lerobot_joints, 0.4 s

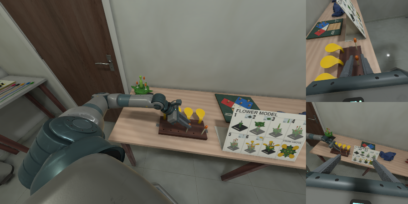R joints 30 100 35 123 -50 84 14, 352 -360 1479, 63 46 -62, 60 -80 2, 128. L joints 39 53 -55 128 -123 51 6, 540 111 968, 39 -64 -66, -85 -52 0, 29. Torso joints 786. Base. Head 39 44. Camera 117 51 1515, 55 46 -70, 63 -77 0
{"right_j1.pos": 30.2, "right_j2.pos": 99.5, "right_j3.pos": 35.5, "right_j4.pos": 122.8, "right_j5.pos": -50.0, "right_j6.pos": 83.9, "right_j7.pos": 13.6, "right_grip.pos": 100, "left_j1.pos": 39.1, "left_j2.pos": 52.7, "left_j3.pos": -55.1, "left_j4.pos": 128.1, "left_j5.pos": -122.8, "left_j6.pos": 51.4, "left_j7.pos": 6.2, "left_grip.pos": 23, "t1.pos": 785.7, "forward.pos": 0.0, "left.pos": 0.0, "turn_left.pos": 0.0, "pan.pos": 39.3, "tilt.pos": 44.1}

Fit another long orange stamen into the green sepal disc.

{"right_j1.pos": 30.2, "right_j2.pos": 99.5, "right_j3.pos": 35.5, "right_j4.pos": 122.8, "right_j5.pos": -49.9, "right_j6.pos": 83.9, "right_j7.pos": 13.7, "right_grip.pos": 100, "left_j1.pos": 38.9, "left_j2.pos": 51.8, "left_j3.pos": -55.3, "left_j4.pos": 127.4, "left_j5.pos": -123.6, "left_j6.pos": 51.5, "left_j7.pos": 6.2, "left_grip.pos": 23, "t1.pos": 785.7, "forward.pos": 0.0, "left.pos": 0.0, "turn_left.pos": 0.0, "pan.pos": 39.3, "tilt.pos": 44.0}
